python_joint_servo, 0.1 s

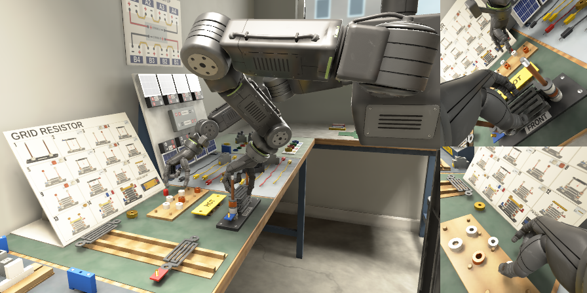R joints 83 25 -114 68 99 -20 25, 628 -55 50, -13 32 -94, 93 37 0, 28, tips 12 11 105, 13 68 106, 5 36 62, -9 34 55, -18 33 50. L joints 100 4 -130 120 43 -73 133, 402 -18 69, 0 0 -100, -100 2 0, 34, tips 13 -15 104, 20 -62 105, 5 -62 105, -9 -36 47, -17 -32 45. Torso joints 741. Base. Camera 133 766 378, 38 -90 -22, -92 -38 -2
right.servo_j([1.441, 0.435, -1.998, 1.191, 1.724, -0.357, 0.438])
right.gripper.move(0.028)
right.move_thumb(0.012, 0.011, 0.105)
right.move_index(0.013, 0.068, 0.106)
right.move_middle(0.005, 0.036, 0.062)
right.move_ring(-0.009, 0.034, 0.055)
right.move_little(-0.018, 0.033, 0.050)
left.servo_j([1.753, 0.065, -2.275, 2.097, 0.752, -1.267, 2.327])
left.gripper.move(0.034)
left.move_thumb(0.013, -0.015, 0.104)
left.move_index(0.020, -0.062, 0.105)
left.move_middle(0.005, -0.062, 0.105)
left.move_ring(-0.009, -0.036, 0.047)
left.move_little(-0.017, -0.032, 0.045)
torso.move(0.741)
base.move(0.000, 0.000, 0.000)

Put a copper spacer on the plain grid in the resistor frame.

right.servo_j([1.413, 0.437, -1.945, 1.173, 1.775, -0.394, 0.310])
right.move_middle(0.005, 0.037, 0.061)
left.servo_j([1.752, 0.066, -2.277, 2.096, 0.749, -1.265, 2.327])
left.gripper.move(0.020)
left.move_thumb(0.014, -0.034, 0.100)
left.move_index(0.019, -0.052, 0.103)
left.move_middle(0.005, -0.053, 0.102)
left.move_ring(-0.009, -0.035, 0.047)
left.move_little(-0.017, -0.033, 0.045)
